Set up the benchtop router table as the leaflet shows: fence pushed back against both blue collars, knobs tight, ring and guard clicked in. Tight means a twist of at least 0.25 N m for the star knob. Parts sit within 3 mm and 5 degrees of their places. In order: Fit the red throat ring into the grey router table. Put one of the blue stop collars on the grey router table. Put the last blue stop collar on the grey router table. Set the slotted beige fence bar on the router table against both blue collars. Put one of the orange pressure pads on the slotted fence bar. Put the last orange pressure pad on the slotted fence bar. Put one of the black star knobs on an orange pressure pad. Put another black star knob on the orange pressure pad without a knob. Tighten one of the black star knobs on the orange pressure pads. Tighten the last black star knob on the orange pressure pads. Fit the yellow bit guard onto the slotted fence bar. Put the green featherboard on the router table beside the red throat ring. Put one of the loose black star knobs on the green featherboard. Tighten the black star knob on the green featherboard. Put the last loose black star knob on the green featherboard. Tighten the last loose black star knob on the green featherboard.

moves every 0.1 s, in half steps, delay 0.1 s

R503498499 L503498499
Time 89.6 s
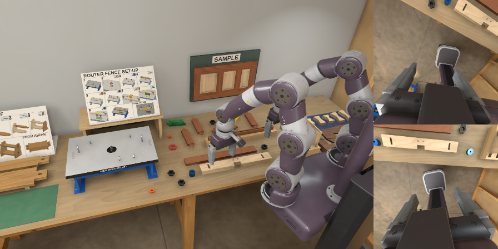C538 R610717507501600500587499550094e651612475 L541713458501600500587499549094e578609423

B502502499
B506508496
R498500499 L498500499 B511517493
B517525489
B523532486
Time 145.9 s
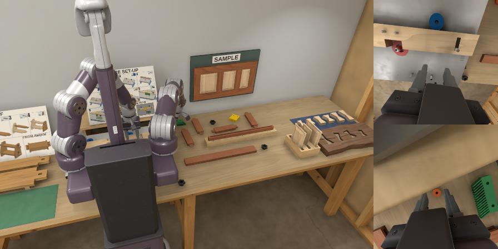C538 R475790601469595499499501600042e487682555 L432744527500600500598500518042e411628495

R501540498
R501528498
R499520497 L498498496
hold
hold
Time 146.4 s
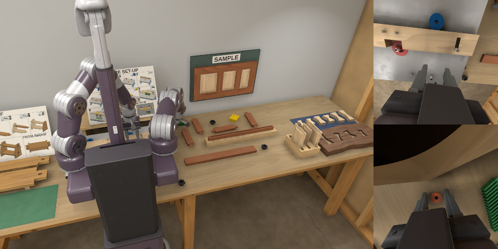C538 R475801601468595500499500600042e487693556 L432744527500600500598500518042e411628495

R498498499
hold
R499498497500500500460
R499496497500500500460
R499496497500500500470
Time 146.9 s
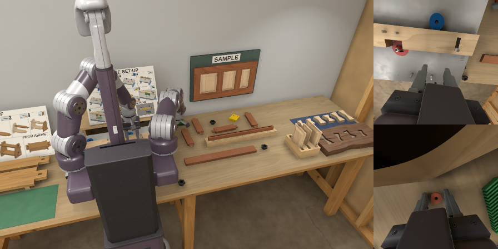C538 R475801601468595500499500600030e487693556 L432744527500600500598500518042e411628495

hold
R498496499
R498484499
R498468496
R499450494
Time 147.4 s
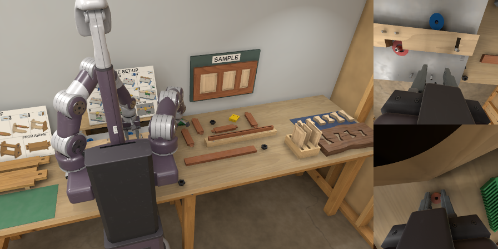C538 R475799601468595500499500600026e487692556 L432744527500600500598500518042e411628495

R498436496
R499434497
R499438497
R499450497
R498466496
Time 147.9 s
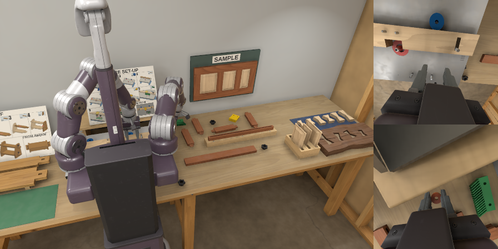C538 R475784601468595500499500600026e487678555 L432744527500600500598500518042e411628495

R498482496
R498492499
hold
hold
R499474497498508496500
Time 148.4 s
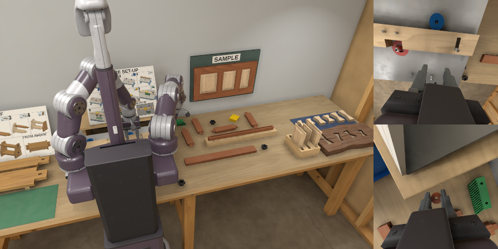C538 R475781601468595500499500600026e487674554 L432744527500600500598500518042e411628495

R500448496494520494500
R500424496492530490500
R502408494489536488500
R501398491487538487500
R501398491489540488500
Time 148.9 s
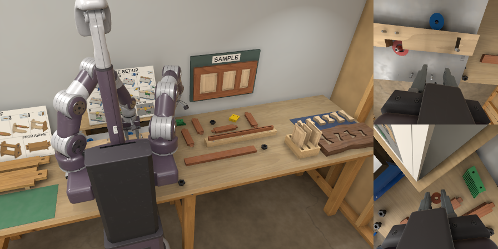C538 R476763600476597501524505597026e485660551 L432744527500600500598500518042e411628495

R501396491489540488500
R502396489490540486500
R503396488492542487500
R497400486493542488500
R479414484494542487500
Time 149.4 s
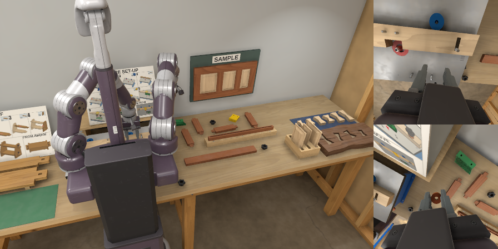C538 R477736599487599501559507580026e481641541 L432744527500600500598500518042e411628495

R460436484494544487500
R449470486496540488500
R450502489497532491500
R468520491497522493500
R486522496500516496500
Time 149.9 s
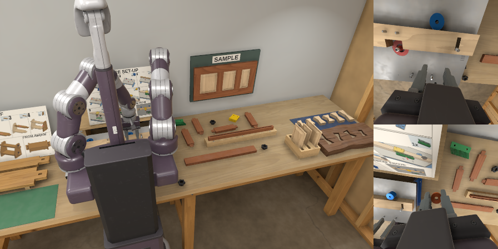C538 R466727596498600500584501555026e473633536 L431744527500600500598500518042e412628495

R497512498
hold
hold
hold
hold
B493498500
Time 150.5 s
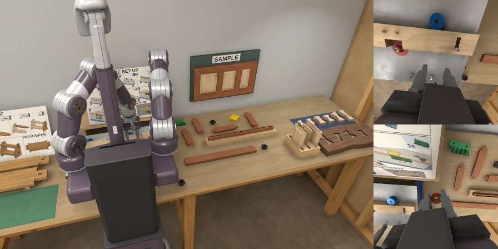C538 R466730596500600500586500551026e471634537 L432744527500600500598500518042e412628495

B480494501
B466489501
R507492485 B455486501
B447483501
B444482502
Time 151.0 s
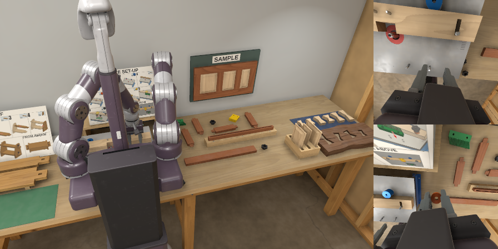C538 R472730585500600500586500551026e478634524 L438744515500600499598500519042e419628483

B445483502
B449484501
B457487501
B469491501
B483495501
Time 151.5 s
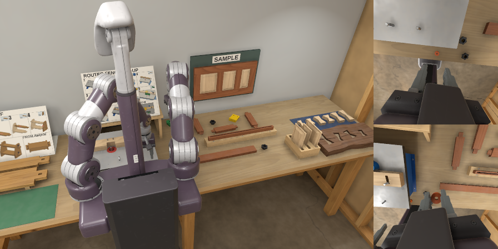C538 R488730559499600500586500551026e493635501 L455744490500600500598500519042e434628459

hold
hold
hold
hold
hold
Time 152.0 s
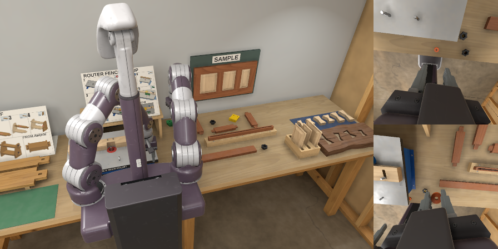C538 R489730557500600500586500552026e496635497 L456744487500600499598500519042e436628455

hold
hold
hold
hold
hold
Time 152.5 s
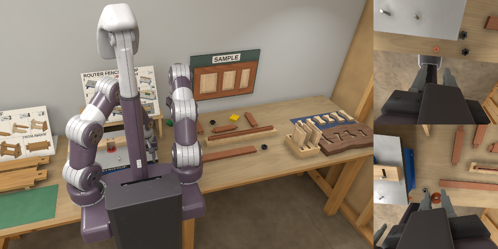C538 R490730556500600500586500551026e496635497 L456744486500600500598500519042e436628455

L500522496
L500550496
L501578498
L503594499
L503600499
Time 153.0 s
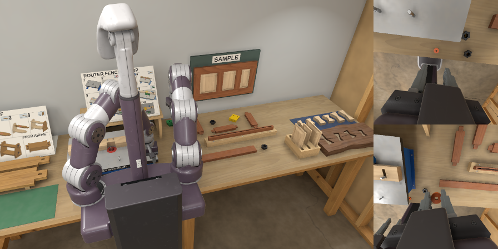C538 R490730556500600500586500551026e496634497 L457754487499600499598501519042e440635460

L501596498
L500582496
L500566496
L499548497
L499532497
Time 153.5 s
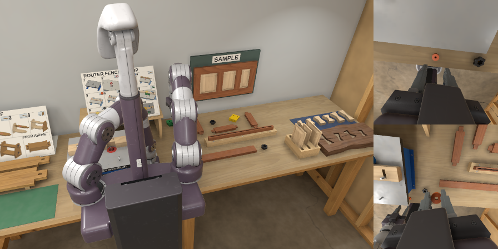C538 R490730556500600500586500551026e496634497 L457778487499600499598501519042e447654470

L499516497
L498504499501500498500
hold
L499498497
hold
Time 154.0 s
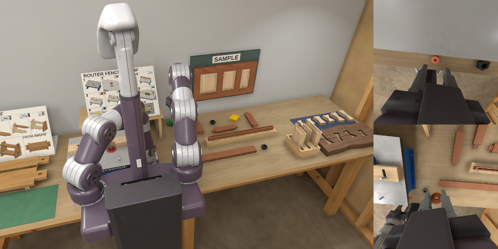C538 R490730556500600500586500551026e496634497 L457783487500600500598500519042e447658471

hold
hold
L497518498
L494538498
L494552498
L497558498
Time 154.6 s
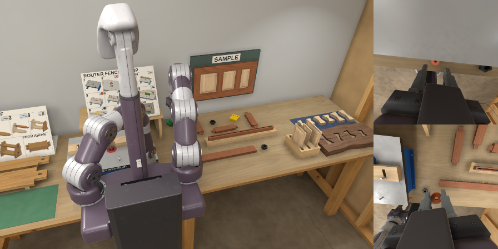C538 R490730556500600500586500551026e496634497 L457787487500600500598500519042e448662473

L498550499503500499500
L499538497
L499526497
L499518497
L498510499
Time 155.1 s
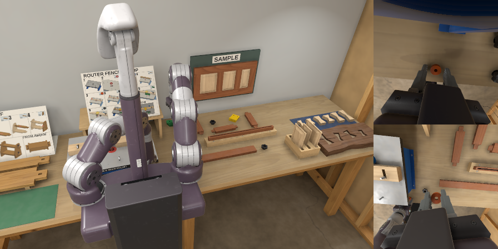C538 R490730556500600500586500551026e496634497 L457799487500600500598500519042e449674475

hold
hold
hold
L499498497500500500460
L499498497500500500460
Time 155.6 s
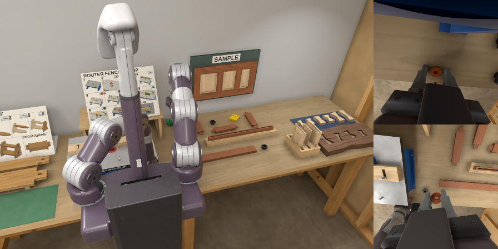C538 R490730556500600500586500551026e496634497 L457801487500600500598500519041e450675475

L499498497500500500473
hold
L499496497
L498484499
L498468499
L499452497
